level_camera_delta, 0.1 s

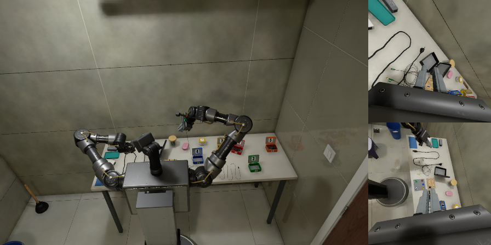R -67 991 1208, -51 82 27, -9 -36 93, 5. L -436 1251 1318, 13 67 73, 78 -52 35, 16. Base. Camera 2318, -2 61 79, 100 4 0

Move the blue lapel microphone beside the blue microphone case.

R469528510503493496495 L500500500 B500500500
